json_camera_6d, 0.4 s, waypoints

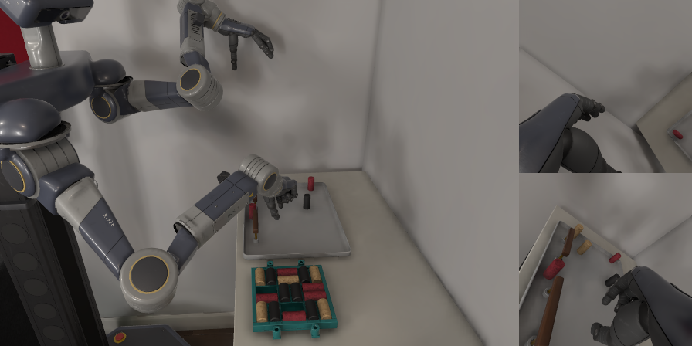R 52 99 969, 17 80 57, 29 -59 75, 16, tips 15 25 124, 15 69 125, 7 43 74, -10 40 66, -22 39 60. L -23 -344 1093, 33 79 51, -94 25 22, 96, tips 15 12 123, 21 -106 124, 4 -106 125, -13 -107 122, -28 -104 102. Base. Camera 1471, -2 -89 -45
{"right": {"position": [0.052, 0.099, 0.969], "rotation": [-0.942, -0.031, 0.333, 0.285, -0.595, 0.752], "gripper": 0.016, "thumb": [0.015, 0.025, 0.124], "index": [0.015, 0.069, 0.125], "middle": [0.007, 0.043, 0.074], "ring": [-0.010, 0.040, 0.066], "little": [-0.022, 0.039, 0.060]}, "left": {"position": [-0.023, -0.344, 1.093], "rotation": [-0.044, 0.553, -0.832, -0.944, 0.250, 0.216], "gripper": 0.096, "thumb": [0.015, 0.012, 0.123], "index": [0.021, -0.106, 0.124], "middle": [0.004, -0.106, 0.125], "ring": [-0.013, -0.107, 0.122], "little": [-0.028, -0.104, 0.102]}, "base": [0.000, 0.000, 0.000]}

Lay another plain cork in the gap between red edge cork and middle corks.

{"right": {"position": [0.047, 0.052, 1.064], "rotation": [-0.858, -0.466, 0.216, 0.460, -0.510, 0.727], "gripper": 0.016, "thumb": [0.015, 0.025, 0.124], "index": [0.015, 0.069, 0.125], "middle": [0.007, 0.043, 0.074], "ring": [-0.010, 0.040, 0.066], "little": [-0.021, 0.039, 0.059]}, "left": {"position": [-0.022, -0.344, 1.093], "rotation": [-0.044, 0.552, -0.833, -0.944, 0.250, 0.216], "gripper": 0.096, "thumb": [0.015, 0.012, 0.123], "index": [0.021, -0.106, 0.124], "middle": [0.004, -0.106, 0.125], "ring": [-0.013, -0.107, 0.122], "little": [-0.028, -0.104, 0.102]}, "base": [0.000, 0.000, 0.001]}
